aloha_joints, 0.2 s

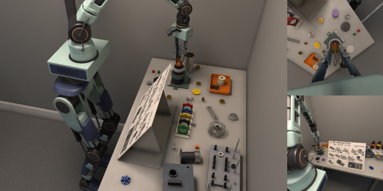R joints -28 34 0 100 0 46 144, 476 238 184, 0 0 -100, -90 43 0, 29. Torso joints 426. Base. Camera 697 -1123 1109, -22 71 -66, 95 30 0
[-0.491, 0.589, -0.002, 1.746, 0.003, 0.805, 2.505, 0.21, 0.426, 0.000, 0.000, 0.000]

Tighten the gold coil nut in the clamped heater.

[-0.492, 0.590, -0.004, 1.746, 0.004, 0.803, 2.511, 0.30, 0.426, 0.000, 0.000, 0.000]
